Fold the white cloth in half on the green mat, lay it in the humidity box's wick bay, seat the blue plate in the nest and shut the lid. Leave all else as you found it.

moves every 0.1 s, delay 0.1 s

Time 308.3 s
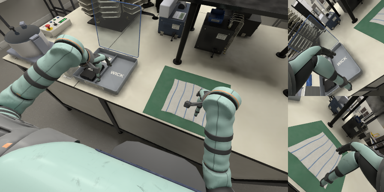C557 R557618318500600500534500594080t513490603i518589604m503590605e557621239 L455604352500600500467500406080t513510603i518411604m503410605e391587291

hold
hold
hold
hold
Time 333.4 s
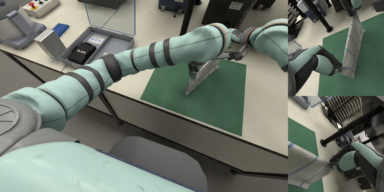C561 R581596366506595531463473589000t512531604i518541605m504541604e614568264 L544598330517596480507478403000t511466604i518459605m506460605e469579321

hold
hold
hold
hold
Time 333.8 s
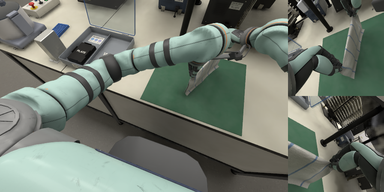C561 R581596366506595531463473589000t512531604i518541605m504541604e614568264 L544598330517596480507478403000t511466604i518459605m506460605e469579321

hold
hold
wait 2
B501504504
B503514515
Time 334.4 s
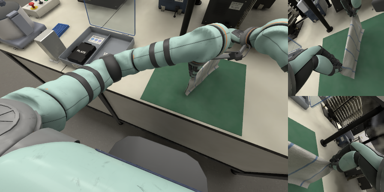C561 R580596366506595531463473589000t512531604i518541605m504541604e613568264 L544598330517596480507478403000t511466604i518459605m506460605e468579322

B506528530
B509541543
B511550553
B511556560
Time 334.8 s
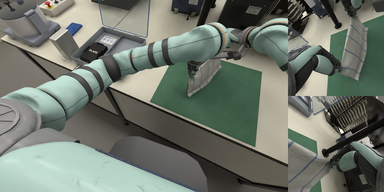C560 R579596367506595531463473589000t512531604i518541605m504541604e607568270 L542598331517596480507478403000t511466604i518459605m506460605e461579324

B511558563
B511556561
B510552555
B509544547
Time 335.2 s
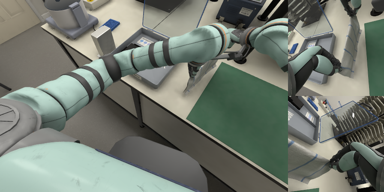C561 R581596365506595531463473589000t512531604i518541605m504541604e611567266 L544598329518596479507478403000t511466604i518459605m506460605e465579321

B507532535
R502499498 B504518520
hold
hold
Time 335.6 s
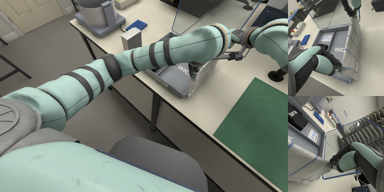C561 R582596365507595531463474589000t512531604i518541605m504541604e617568261 L545598329518596479507478403000t511466604i518459605m506460605e472579320

hold
hold
hold
hold
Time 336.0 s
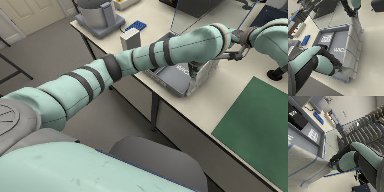C560 R580596366506595531463473589000t512531604i518541605m504541604e612568265 L544597330517596480507478403000t511466604i518459605m506460605e468579322

hold
hold
hold
hold
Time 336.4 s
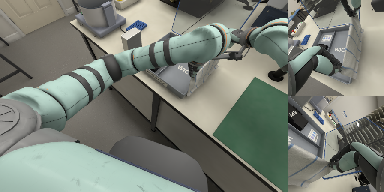C561 R580596366506595531463473589000t512531604i518541605m504541604e614568264 L544598330517596480507478403000t511466604i518459605m506460605e469579321

hold
hold
hold
hold
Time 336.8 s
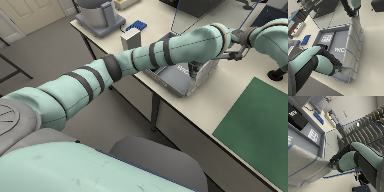C561 R580596366506595531463473589000t512531604i518541605m504541604e614568264 L544598330517596480507478403000t511466604i518459605m506460605e469579321

hold
hold
R493505504 L493505504e492503501
R486513511 L486513510e484507502
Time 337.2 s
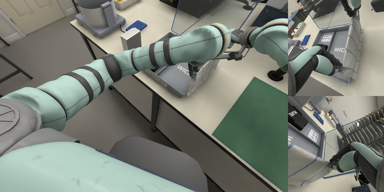C561 R580596366506595531463473589000t512531604i518541605m504541604e612568265 L544598330517596480507478403000t511466604i518459605m506460605e467579322

R481520516 L481519516e479514499
R478524519501500499500 L478523519
R477524519 L477524519
R479523517 L479524517
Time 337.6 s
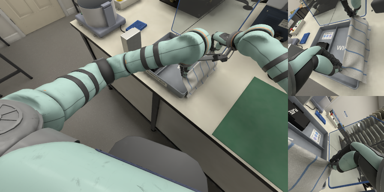C561 R572606373506595531463473589000t512531604i518541605m504541604e603573271 L536607337517596479507478403000t511466604i518459605m506460605e458586320

R481522516 L481522516
R483521515 L483520515
R486518512 L485518513
R488513510 L487514511
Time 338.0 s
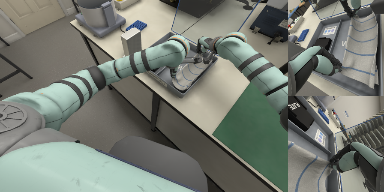C561 R564617381506595531463473589000t512531604i518541605m504541604e593577278 L528618345517596479507478403000t511466604i518459605m506460605e450590319

R489510509 L489510509
R491507507 L491507507
R495503503 L495504504
R498499500
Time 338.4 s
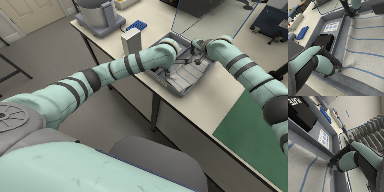C561 R560622385507595531463473589000t512531604i518541605m504541604e587577281 L524623349517596480507478403000t511466604i518459605m506460605e446591318

hold
L500498498
hold
hold
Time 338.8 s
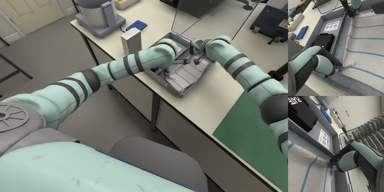C561 R560622385507595532463473589000t512531604i518541605m504541604e587577281 L524623349517596480507478403000t511466604i518459605m506460605e446591318

hold
R500498498
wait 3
Rt502517494i498488495m500498499 L499498499t503484494i499511495m498505497
R500495498t501506497i499500499m499506500 L499495499t503495498i500500499m498497499
R500486498t501494499i500512500m499514501 L500486499t502508500i501488501m499487500
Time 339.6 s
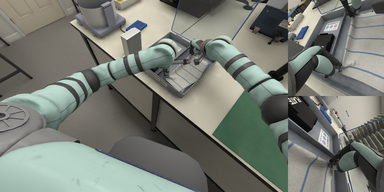C561 R560621385507595532463473589000t512531604i519541605m504542604e587577281 L524622349517596480507478403000t510466604i516457605m504460605e446591318

R499476498t501490500i500517501m500512501 L500477499t502513501i502486501m500482502
R500469498t501488501i499517499m500512501 L498469499t501515501i501484500m500485500
R502467496499499500500t500493501i499510500m500506501 L496464499501501500500t500508501i500492500m500492500
R504471491496496501500i499503500 L488465498502502501500t500503500i500497499m500498499
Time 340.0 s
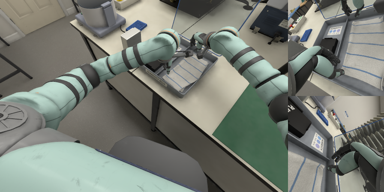C561 R561609385507595531463473589024t513521604i518558605m504557605e591572281 L523610349517597480507479402025t513479605i518442606m504442605e446586321

R509478485494494502500 L480469498503503502500
R513488478492491503500 L470473499504506503500
R516495473489489504500 L462476499505508504500
R518499471488488504500 L459479498506508505500e465491499
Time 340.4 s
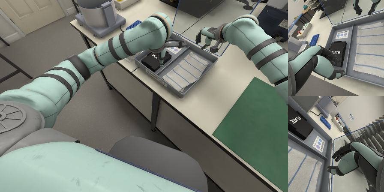C561 R566604376500598520452482586025t513520605i517558606m503558605e599568278 L510598349512598485499485401025t513479605i518442605m504442605e435580324

R519501470488487504500 L458481498507508505500e464493496
R519501470488486504500 L458481499506508504500e463493494
R519501470487487504500 L458482499506508504500e464493491
R517501473488489504500 L461483499506507505500e467493490
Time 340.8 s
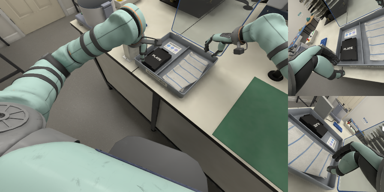C561 R574605363492600501437494577025t513520605i517558606m503558605e605567274 L492590349505600495488496401025t513479605i518442605m504442605e419577321

R515501477490490504500 L466485499505506504500e472494489
R511501483493492503500 L477489499503504503500e481497492
R506500489496496501500 L487493499502502502500
R503500494498498500500 L494496499
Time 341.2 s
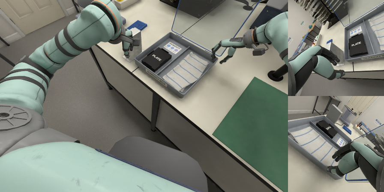C561 R579605355488599490429499570025t513520605i517558606m503558605e606566273 L481586350501600500481501402025t513479605i518442605m504442605e410575318

hold
hold
hold
hold
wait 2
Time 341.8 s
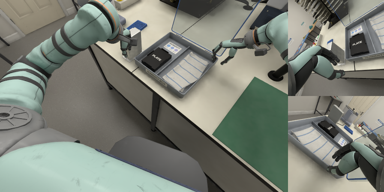C561 R579605355489599489428500569025t513520605i517558606m503558605e606566273 L480586349500600500481500402025t513479605i518442605m504442605e409575318

L500498498
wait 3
B502504501
B506511501
B510519502
B513526503
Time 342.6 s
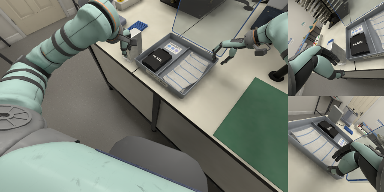C560 R579605355488599489428499569025t513520605i517558606m503558605e604566276 L480585350500600501481501402025t513479605i518442605m504442605e407575320

B517533504
B520539504
B523544505
B525549506
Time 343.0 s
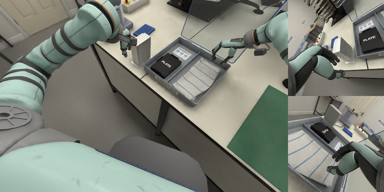C561 R579606355489599489428499569025t513520605i517558606m503558605e604566276 L480586350500600500481500402025t513479605i518442605m504442605e407575320

B528554506
B530558506
B531560507
B531561507
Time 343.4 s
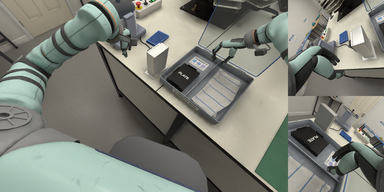C561 R579606355488599489428499569025t513520605i517558606m503558605e603566276 L480585350500600500481500402025t513479605i518442605m504442605e406575321

B531561507
B531561507
B530559507
B529557506
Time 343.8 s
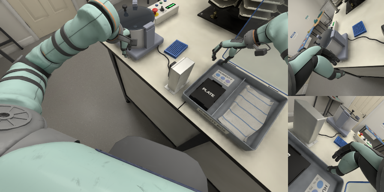C561 R579605355489599489428500569025t513520605i517558606m503558605e604566275 L480586349500600500481500402025t513479605i518442605m504442605e406574320

B528554506
B526549506
B523544505
B520539504
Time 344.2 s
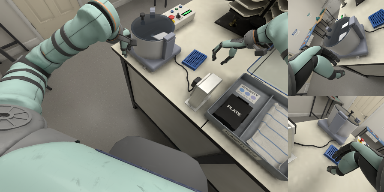C561 R579605354489599489428500569025t513520605i517558606m503558605e605566274 L481586349501600500481500402025t513479605i518442605m504442605e408574319

B516533503
B513525503
B509518502
B506511501
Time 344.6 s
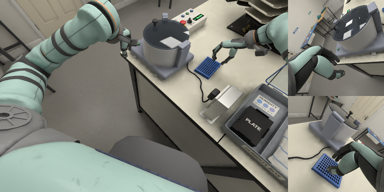C561 R580605354489599489428500569025t513520605i517558606m503558605e607566272 L481586349501600500481500402025t513479605i518442605m504442605e410574318

hold
hold
hold
hold
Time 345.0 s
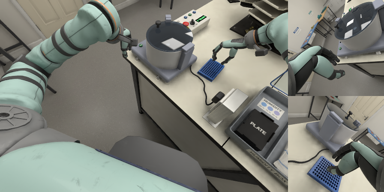C561 R579605354489599489428499569025t513520605i517558606m503558605e606566272 L481585349500600500481500402025t513479605i518442605m504442605e409574318

hold
hold
Rt500497501i500505500m500502500
Rt499484501i501520499m500513500
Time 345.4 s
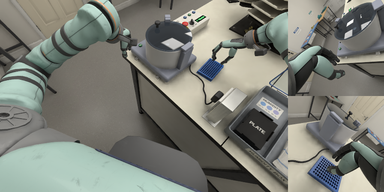C561 R579606355489599489428500569025t513520605i517558606m503558605e606566272 L480586349500600500481500402025t513479605i518442605m504442605e409574318

Rt499467497i500534495m500531497
Rt498458488i500543485m500543489
Rt500466486i500531487m500538486
Rt500479487i500519489
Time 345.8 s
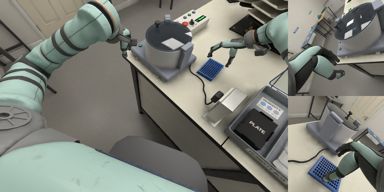C561 R579605355489599489428499569080t511483600i518598598m503594600e606566273 L480586349500600500481500402025t513479605i518442605m504442605e409574318

Rt502491492m500511493
Rt501496496
Rt501499499i500498501m500499501 Lt500501500i500499500m500499500
R498506498t500507505i500492506m500492506 Lt500507500i500494500m500493500
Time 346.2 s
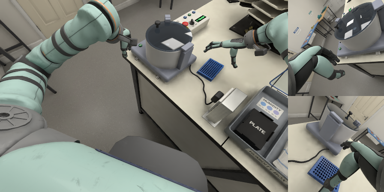C561 R579605355489599489428500569080t513470590i518610590m503610591e606566272 L480586349500600500481500402025t513480605i518442605m504442605e409574318

R495516497t500512509i500488509m500488509 Lt500512500i500488500m500488500
R493524496i500488509m500488509 Lt500516500i500484500m500484500
R492529496i500495504m500495504 Lt500518500i500483500m500483500
R494528497t500503502i500495503m500495503 Lt500516500i500483500m500482500
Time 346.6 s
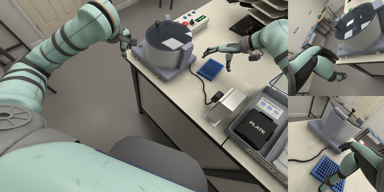C561 R577614354489599489428500569080t513480598i518598600m503598601e604572272 L480586349500600500481500402052t512493605i518427605m504428605e409574318

R496524499500500500500t500504502 Lt500515498i500487499m500485500
R497520500t500499500i500495502 Li500492498
R497517500t500494496i500499500
R499511499t500499499
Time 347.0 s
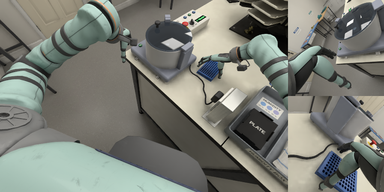C561 R575625354488599488428500569080t513483600i518593602m503595602e601576272 L480586349500600500481500402080t512509603i518413605m504411605e409574318

R499503499t500503501i500498501m500499500
Rt500511504i500493503m500496501 Li500497499
Rt500516505i500488504m500494501
Rt500499500i500503499m500501500
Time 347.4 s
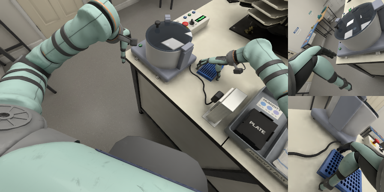C561 R575627354489599488428500569080t513487601i518589603m503592603e600577272 L480586349500600500481500402080t512510603i518413605m504410605e409574318

Rt500496499i500506498m500503500
Ri500496501m500502501
Rt500503502i500490502m500494502
Rt500510503i500491502m500488502
